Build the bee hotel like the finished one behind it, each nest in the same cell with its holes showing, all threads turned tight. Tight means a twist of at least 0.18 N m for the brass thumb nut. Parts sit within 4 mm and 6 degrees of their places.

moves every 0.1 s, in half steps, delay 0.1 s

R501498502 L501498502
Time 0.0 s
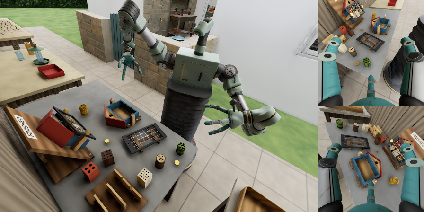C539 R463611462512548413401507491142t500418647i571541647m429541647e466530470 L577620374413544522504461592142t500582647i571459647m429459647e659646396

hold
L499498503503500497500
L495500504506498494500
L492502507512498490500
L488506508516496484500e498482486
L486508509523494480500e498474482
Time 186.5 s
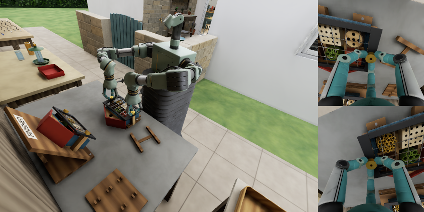C539 R434659456500600500506500400020t500482645i515509645m484508645e411608521 L477659421500600500600500501020t500518645i516491646m484492646e529572383

Lt500487494i483509490m518509489
Lt500486493i480511488m521510488
Lt500485492i479512487m522511486
R503494501500498500500t500508496i489494494m511493494 L503494501500498500500t500492496i489506494m511506494
R503494501500494500500t500499500i499500500m501500500 L503494501500494500500t500501500i500500501m500501500
R503494501500486500500t500499500i501501500m499501500 L503494501500486500500t500502500i501499500m499499500
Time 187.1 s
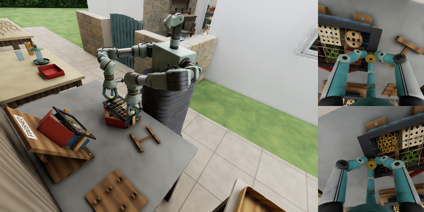C539 R434659456500600500507500400021t500482645i516509646m483509646e411608521 L477659421500600500600500502021t500518645i516491646m484491646e530572383

R503494501500476500500t500498500i502501500m498501500 L503492501500476500500t500503500i502499500m498499500
R503496501500450500500t500497500i503502500m497502500 L503496501500450500500t500503500i503498499m497498500
R503498501500414500500t500494500i505503500m495503500 L503498501500414500500t500505501i505497500m495497500
R501498502500380500500i505503500m495503500 L503500501500382500500t500505501m495497500
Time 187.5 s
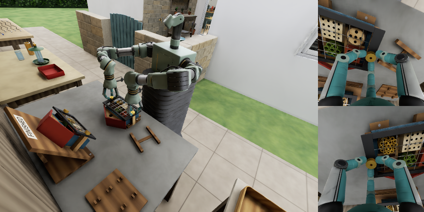C539 R434659456500600500524500403028t500478646i518511646m480510646e410607521 L477658421500600500598500519028t500522645i519489646m481489646e530572383

R501498502500362500500t500496500 L503498501500364500500t500504501
R503496501500354500500t500498501i503501501 L503498501500358500500i502499500
R503498501500354500500 L503498501500356500500i501499500
R503498501500352500500m500501501 L503498501500354500500t500501500
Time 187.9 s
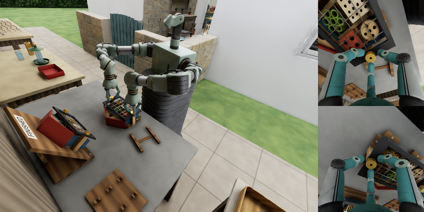C539 R434659456500600500584500446038t500473646i523514646m476513646e410601522 L477658421500600500559500581037t500526646i523487646m477487646e530575381

R503498501500352500500 L503498501500354500500
R503496501500352500500 L503498501500354500500
R503496501500352500500 L501498502500354500500
R503496501500352500500 L501498502500354500500
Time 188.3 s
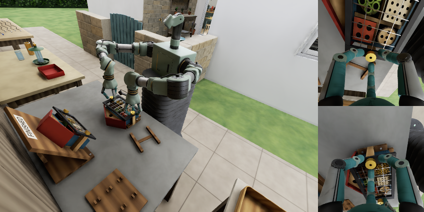C539 R434659456500600500597500526039t500473647i524514647m476514647e410595522 L477658421500600500482500598038t500527646i523486646m476487646e531580380

R503498501498352501500 L503498501498354501500
R503498501500352500500 L503498501498354501500
R501498502500352500500 L503498501498354501500
R501496502500352500500 L501498502501354502500
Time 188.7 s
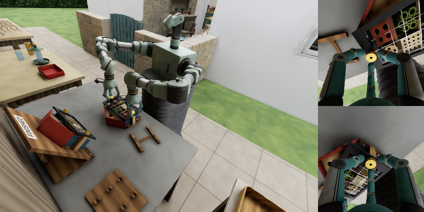C539 R434659456500600500546500589039t500473647i524514647m476514647e410590521 L477658421500600500416500554038t500527646i523486646m476487646e531584379

R501496502500354500500 L503498501501354502500
R503496501500354500500 L503498501501354502500
R503498501500352500500 L503498501500354500500
R503498501500352500500 L501496502500354500500
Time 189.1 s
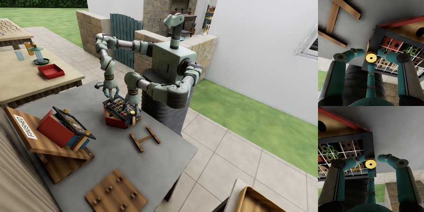C539 R434659456500600500466500594039t500473647i524514647m476514647e411585520 L477658421499600500403499475038t500527646i523486646m476487646e532590378

R503498501500352500500 L501496502500354500500
R501496502498352501500 L501498502500354500500
R501496502500352500500 L503498501500354500500
R501498502500352500500 L503498501500354500500
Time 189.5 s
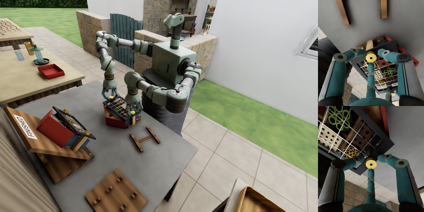C539 R434659456500600500408500538039t500473647i524514647m476514647e412581520 L477658421500600500452500412038t500527646i523486646m476487646e532596378

R503498501500352500500 L503498501500354500500
R503498501500352500500 L503498501500354500500
R503496501500352500500 L503498501500354500500
R501496502500352500500 L501498504500356500500
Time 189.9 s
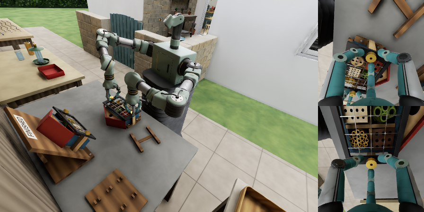C539 R434659456500600500409500458039t500473647i524514647m476514647e413577519 L477658420500600500532500405038t500527646i523486646m476487646e532602378

R501498502500352500500 L501498504500356500500
R503498501500378500500 L501498502500380500500
R503498501500422500500 L503498501500422500500
R503498501500464500500
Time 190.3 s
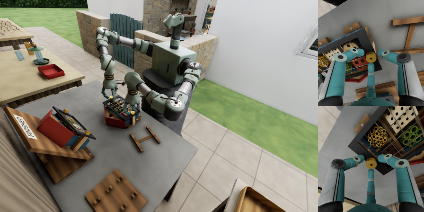C539 R434659456500600500464500407039t500473647i524514647m476514647e414574519 L477658421500600500588500453038t500527646i523486646m476487646e532609379

hold
hold
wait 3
L501500502
hold
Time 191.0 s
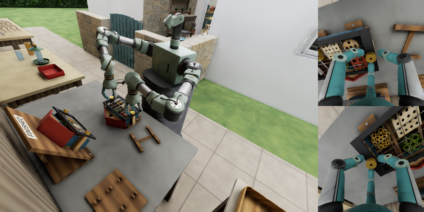C539 R434659456500600500473500404039t500473647i524514647m476514647e414574518 L477658421500600500592500461038t500527646i523486646m476487646e532610379

hold
R503496501500504500500t500509500i492496500m508495500 L500500500500504500500t500492500i493504500m507503500
R502496499500508500500t500503499i497498499m503498499 L500498500501508502500t500489500i490506500m510505500
R502496499500518500500t500509497i488493495m512493495 L500498500501518502500t500492500i493504500m507504500
